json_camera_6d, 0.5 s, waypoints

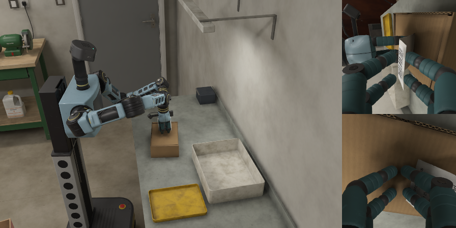R -35 94 1967, 5 84 55, -24 -52 82, 4, tips 19 -10 131, 19 10 131, -19 13 132, -19 -11 131. L -44 -11 2024, 4 81 -58, 2 58 81, 10, tips 19 15 131, 19 -11 130, -19 -11 131, -19 14 130. Base. Camera 1222, -2 -85 -53
{"right": {"position": [-0.035, 0.094, 1.967], "rotation": [-0.969, 0.171, -0.177, -0.242, -0.522, 0.818], "gripper": 0.004, "thumb": [0.019, -0.010, 0.131], "index": [0.019, 0.010, 0.131], "middle": [-0.019, 0.013, 0.132], "ring": [-0.019, -0.011, 0.131]}, "left": {"position": [-0.044, -0.011, 2.024], "rotation": [-0.999, 0.045, -0.007, 0.021, 0.585, 0.811], "gripper": 0.010, "thumb": [0.019, 0.015, 0.131], "index": [0.019, -0.011, 0.130], "middle": [-0.019, -0.011, 0.131], "ring": [-0.019, 0.014, 0.130]}, "base": [0.000, 0.000, 0.000]}

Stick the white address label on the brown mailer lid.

{"right": {"position": [-0.036, 0.099, 1.967], "rotation": [-0.972, 0.138, -0.189, -0.234, -0.513, 0.826], "gripper": 0.011, "thumb": [0.019, -0.014, 0.131], "index": [0.019, 0.014, 0.131], "middle": [-0.019, 0.010, 0.131], "ring": [-0.019, -0.016, 0.133]}, "left": {"position": [-0.043, -0.010, 2.024], "rotation": [-0.999, 0.044, -0.008, 0.019, 0.584, 0.811], "gripper": 0.010, "thumb": [0.019, 0.016, 0.131], "index": [0.019, -0.010, 0.130], "middle": [-0.019, -0.011, 0.130], "ring": [-0.019, 0.014, 0.130]}, "base": [0.000, 0.000, 0.000]}
